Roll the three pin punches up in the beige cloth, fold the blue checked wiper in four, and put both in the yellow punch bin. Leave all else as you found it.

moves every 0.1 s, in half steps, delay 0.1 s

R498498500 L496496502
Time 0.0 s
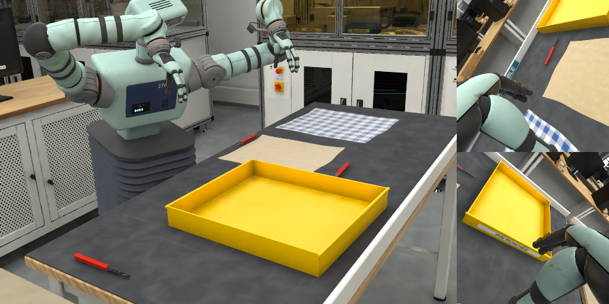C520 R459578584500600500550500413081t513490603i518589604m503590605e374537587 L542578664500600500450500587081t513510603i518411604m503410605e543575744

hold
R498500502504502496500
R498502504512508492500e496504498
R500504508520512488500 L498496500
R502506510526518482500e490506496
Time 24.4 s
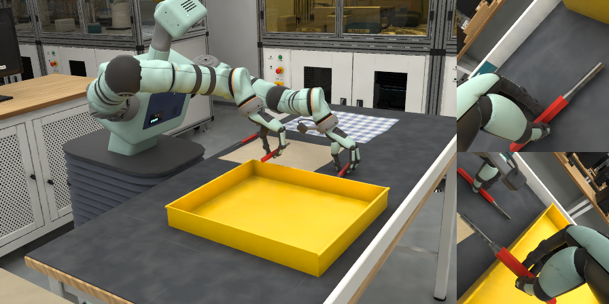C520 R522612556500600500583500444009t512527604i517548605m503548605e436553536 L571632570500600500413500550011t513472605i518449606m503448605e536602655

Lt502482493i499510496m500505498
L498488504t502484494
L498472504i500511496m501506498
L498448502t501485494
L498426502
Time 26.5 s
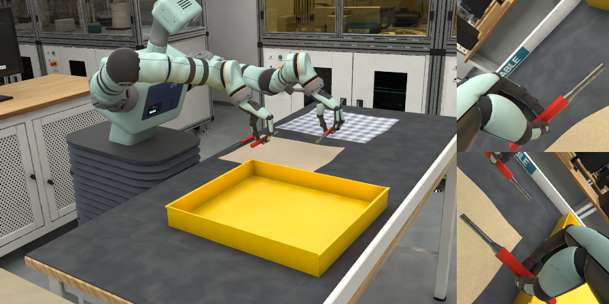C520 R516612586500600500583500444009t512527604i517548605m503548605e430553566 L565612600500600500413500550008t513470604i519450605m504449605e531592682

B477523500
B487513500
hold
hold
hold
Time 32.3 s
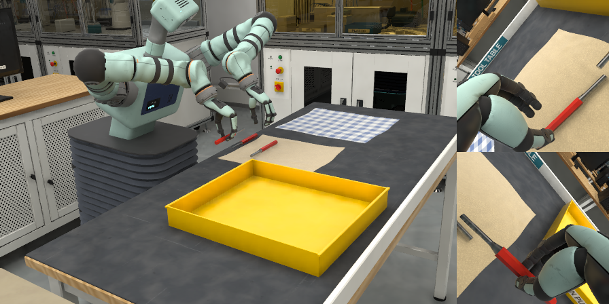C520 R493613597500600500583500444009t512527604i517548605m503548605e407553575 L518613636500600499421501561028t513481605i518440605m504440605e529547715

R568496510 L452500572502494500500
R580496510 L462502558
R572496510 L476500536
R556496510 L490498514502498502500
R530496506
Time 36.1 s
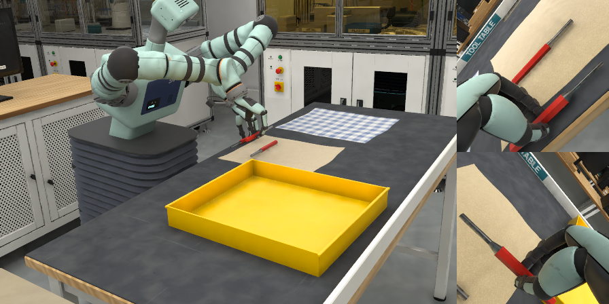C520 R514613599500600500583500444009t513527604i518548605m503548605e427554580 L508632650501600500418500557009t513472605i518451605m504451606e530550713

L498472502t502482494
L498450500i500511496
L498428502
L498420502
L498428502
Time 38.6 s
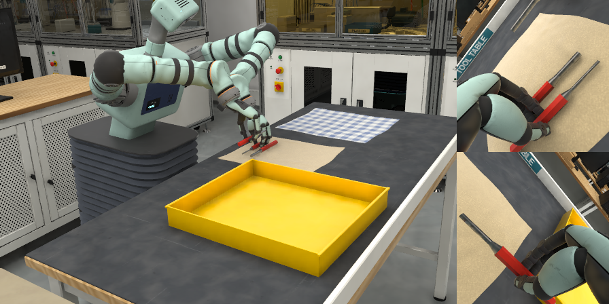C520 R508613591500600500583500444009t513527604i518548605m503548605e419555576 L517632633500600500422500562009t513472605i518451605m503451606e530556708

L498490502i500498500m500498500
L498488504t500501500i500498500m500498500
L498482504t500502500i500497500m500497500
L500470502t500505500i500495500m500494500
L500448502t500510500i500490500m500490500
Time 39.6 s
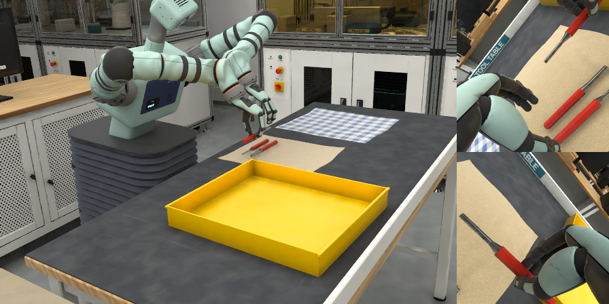C520 R513613598500600500583500444009t513527604i518548605m503548605e425554579 L520613640501600499421501562056t513495605i518426605m504426605e530546719

R556514582 L540496592m500498500
R548534572 L538498590500496498500
R528560546 L530498578500496498500
R508578518e534544508 L524498562
R498568502e520538500 L512498534e498506534
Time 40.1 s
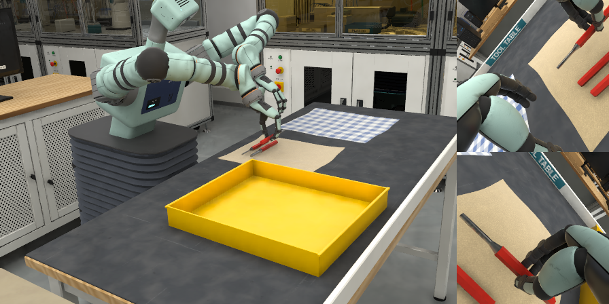C520 R525623616499600500583500444009t513527604i518548605m503548605e444557589 L530612663503600497420504559064t513499604i518422606m504422605e533547744

R498544498 L502498510
R496518500 L498496500500498498500
R496502500
hold
hold
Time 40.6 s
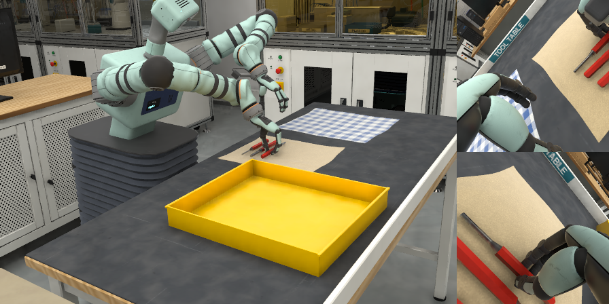C520 R525632616500600500583500444009t513527604i518548605m503548605e447562589 L531612666504600498419504558064t513499604i518422606m504422605e533547749

hold
hold
R496496500
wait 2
L498496500
R498496500
hold
Rt500508498i499494498m500498499
Rt500501500i500499500m500499500
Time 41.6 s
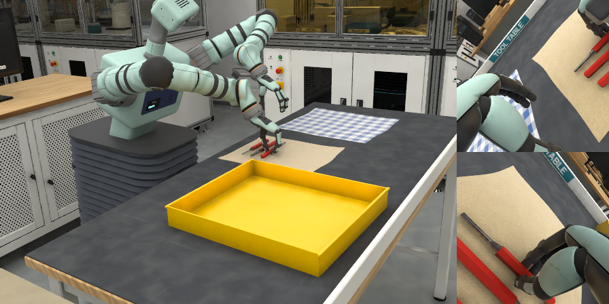C520 R525632616500600500583500444009t513527604i518548605m503548605e447562589 L531613666503600498419504558064t513499604i518422606m504422605e533547749

R498492500t500499500i500501500m500501500
R498490500t500499500i500502500m500502500
R498484500t500498500i500502500m500503500
R496478500t500498500i500503500m500503500
R496462502t500492500i500510500m500509500 L490502492
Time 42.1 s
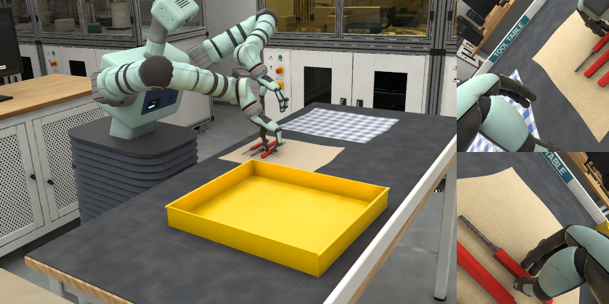C520 R525631616500600500583500444013t513525605i518550606m503550605e446561589 L531613666503600498419504558064t513499604i518422606m504422605e533547749

R496442500t500487500i500515500m500514500 L480510476
R476440496t500484500i500518500m500516500 L474516464
R444454490498500500500t500482500i500519500m500518500 L472516462
R424472488498502498500t500488500m500514500 L476512472
R414486486498504498500 L486504488
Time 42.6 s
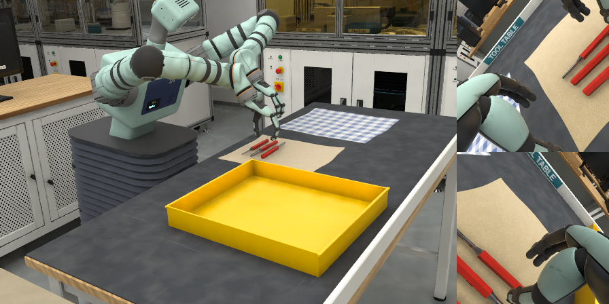C520 R520619615500600500583499444049t513508605i518570606m503569605e440554587 L527616659503600498419504558064t513499604i518422606m504422605e533547739

R410494486
R410498486498504500500
R418498488
R432498490500502500500
R454498494500502500500
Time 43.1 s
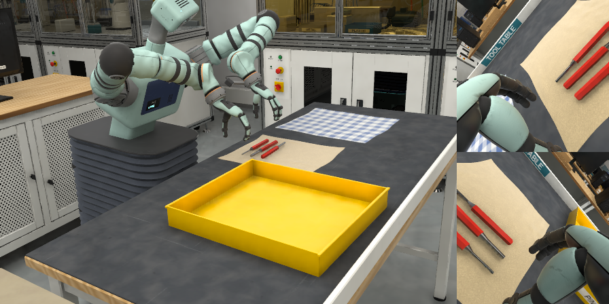C520 R497617610503600498581496442063t513501605i518577606m503577605e421551579 L525617657503600498419504558064t513499604i518422606m504422605e534547737

R478500498
hold
R498498502
hold
hold
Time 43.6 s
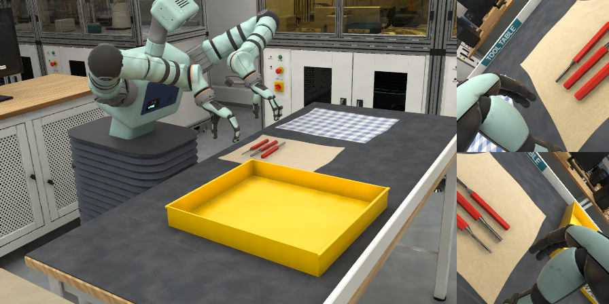C520 R491617609503600498581496441063t513501605i518577606m503577605e416551577 L525617657503600498419504558064t513499604i518422606m504422605e534547736

hold
L500496502
hold
L498496502
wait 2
R510518510e526506504 L494518488
R520540516500502500500e548512508 L492540476500502500500
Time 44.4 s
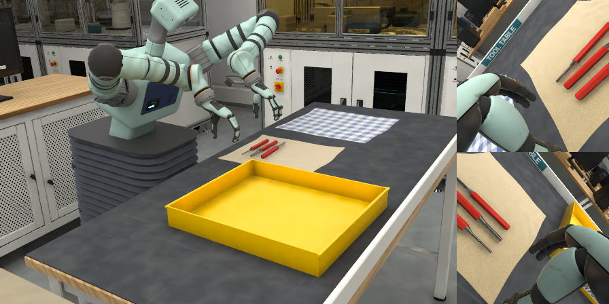C520 R491617609503600498581496441063t513501605i518577606m503577605e416551577 L525617657504600498419504558064t513499604i518422606m504422605e534547737

R520554516 L494554476
R514556512 L494558482
R506544508 L494546492
R500528504 L498526498
R496512502 L498510502
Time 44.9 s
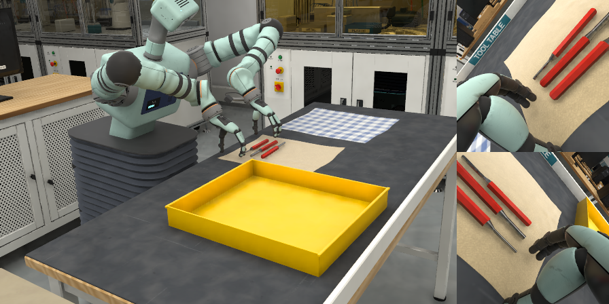C520 R495631613502600498580497441063t513501605i518577606m503577605e427557579 L524631652503600498419504559064t513499604i518422606m504422605e536555727

hold
hold
hold
hold
hold
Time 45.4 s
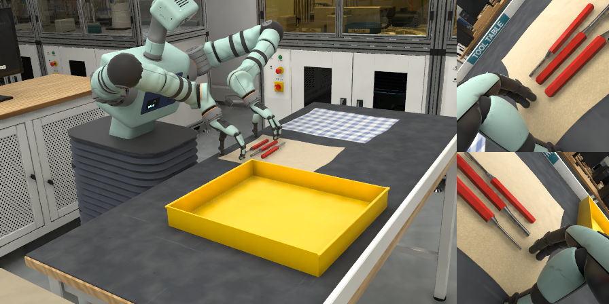C520 R495632613503600498580497441063t513502605i518577606m503577605e427558578 L524632652503600498419504559064t513499604i518422606m504422605e536556726

R500500500t500503500i500497500m500495500 L500498500t500493500i500504500m500505500
R502500498 L502498498
R504500496i500497500m500495500 L504498496i500504500m500505500
R506500496t500505500i500497500m500495500 L506498496t500494500i500504500m500505500
R506500496i500497500m500495500 L506498496t500494500i500504500m500505500
R504500496t500504500i500497500m500495500 L504498496500500500500t500494500i500504500m500505500
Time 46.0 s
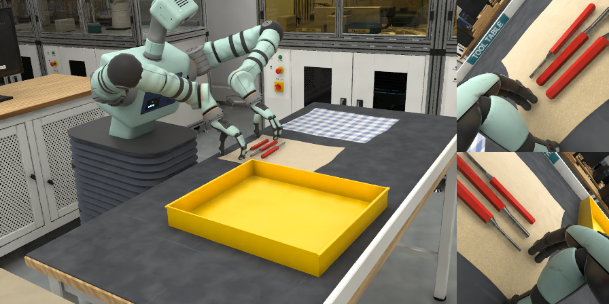C520 R496633612502600499580497441061t513499604i518573606m503571605e427558578 L525632651503600498420504559054t513494604i518427606m504428605e536557726

R504500496t500501500i500497500m500495500 L504498496t500495500i500504500m500505500
R506500494i500496500m500495500 L504498498t500495500i500505500m500505500
Rm500495500 L504498498i500505500m500505500
R504500496i500496500m500495500 L504498496t500495500i500505500m500505500
R504500496i500495500m500495500 L504498496i500505500m500505500
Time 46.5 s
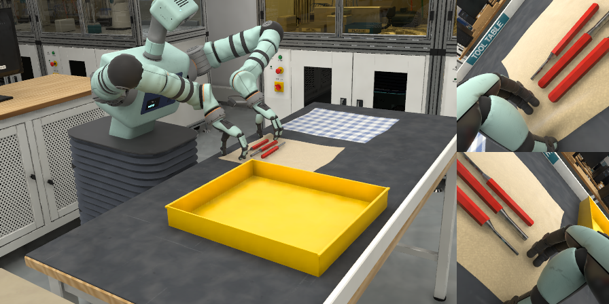C520 R497633611503600498580497441056t513498604i518568606m503565605e428559578 L526632650503600498420504559042t513489604i518434606m504436605e536557726

R504500496i500495500m500495500 L504498496t500495500i500506500m499505500
R504500496i500494500m500495500 L506498496i500506500m499505500
R504500496i500494500m500495500 L504498496t500495500i500506500m500505500
R504500496i500494500m500495500 L504498498t500495500i500506500m500505500
R504500496i500493499m500495500 L504498498t500495500i500506500m500505500
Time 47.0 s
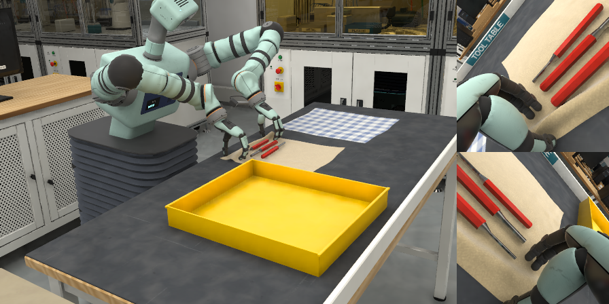C520 R499633610503600498580497441049t513498604i518562606m503558605e428559578 L528632649503600498420504559031t512486604i518442606m503443605e536557726

R504500496i500493499m500495500 L504498496t500494500i500506500m500505500
R504500496i500493500m500495500 L504498496t500494500i500506500m500505500
R504500496m500495500 L504498496t500494500i500506500m500505500
R504500496i500495500m500495500 L504498496t500493500i500507500m500505500
Ri500494500m500495500 L502498498t500493500i500507500m500505500
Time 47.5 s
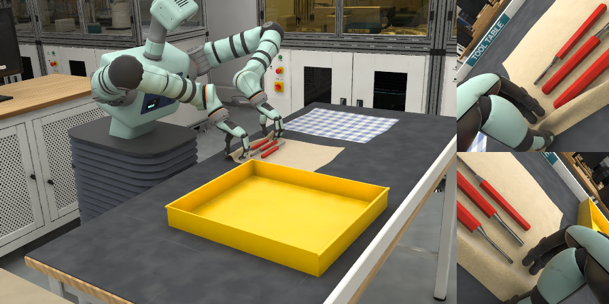C520 R500633609503600498580497441040t513499604i518552606m504550605e428559578 L529632648503600498420504559017t512481605i518451606m503451605e536558726

Ri500495500m500495500 Lt500493500i500507499m500506500
Ri499494500m500495500 Lt500492500i500507498m500506500
Ri499493499m500495500 Lt500492499m500506499
Ri500492499m500495500 Lt500491499m500505499
Ri500497499m500494500 Lt500492499
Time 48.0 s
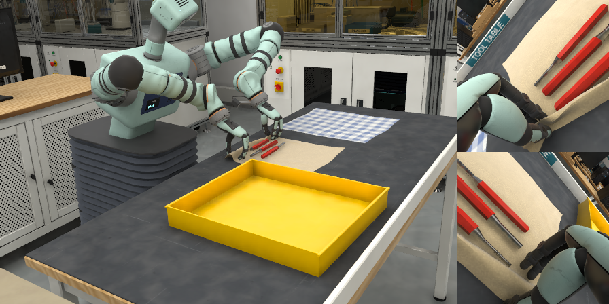C520 R501632608503600498580496441033t513500604i518548607m503543606e428559578 L530632648503600498420504559001t512473605i518461605m503459606e536558725

Rt500512500i499490496m500497498 Lt500492499m500502500
Rt501522499i498487494m501494496 Lt500493499m500501500
Rt502529497i498484493m501492495 Lt501486496i498507497m501504498
Rt502528496i499486494m501492497 Lt502478491i497513494m501507496
Rt501523495m500494498 Lt503472487i497518491m501510495
